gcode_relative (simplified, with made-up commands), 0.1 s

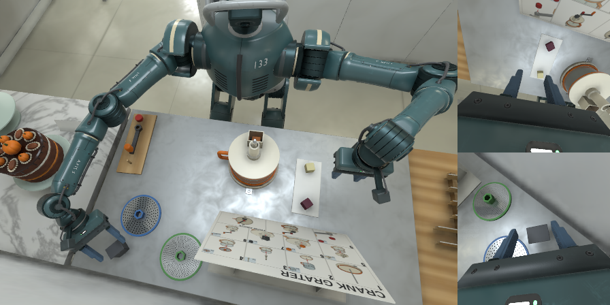R 705 -303 887, 39 50 -78, 79 -61 1, 68. L 405 330 1020, -1 0 -100, 2 -100 -1, 44. Base. Camera 644 105 1648, -37 -14 -92, -19 98 -7

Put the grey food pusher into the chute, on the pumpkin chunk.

T1 G91 G1 X1.7 Y-1.2 Z-9.1 A0.0 B-0.2 C-0.2 S68.0
